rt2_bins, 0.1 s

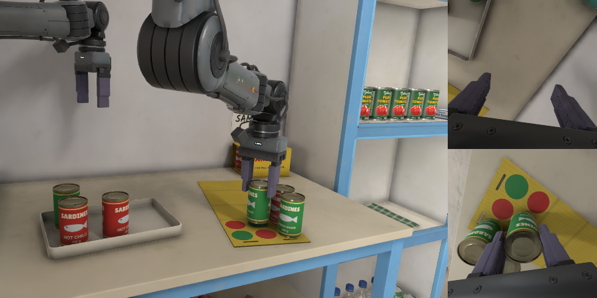R 398 -111 94, 0 1 -100, -20 98 1, 52. L 228 319 251, 0 0 -100, 0 100 0, 94. Base. Camera -255 -583 361, 73 65 -22, 68 -73 6

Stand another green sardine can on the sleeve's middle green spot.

0 129 128 125 128 128 128 141 128 128 128 128 128 128 0 128 128 128
